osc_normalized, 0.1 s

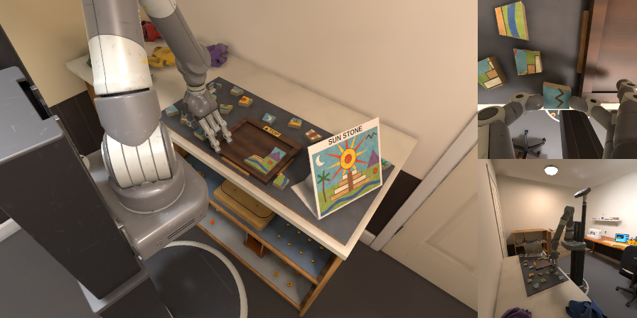R 368 246 849, 1 -4 -100, 12 -99 5, 38, tips 0 -33 158, 30 107 170, 0 29 160, -30 110 169. Base. Camera -64 -411 1570, 46 49 -74, 75 -66 3

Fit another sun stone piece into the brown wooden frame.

[0.084, -0.106, 0.070, -0.009, 0.005, 0.176, 0.70, 0.000, 0.000, 0.000, 0.000, -0.023, 0.005, 0.000, 0.000, 0.000, 0.000, -0.014, 0.010, 0.000, 0.000, 0.000]
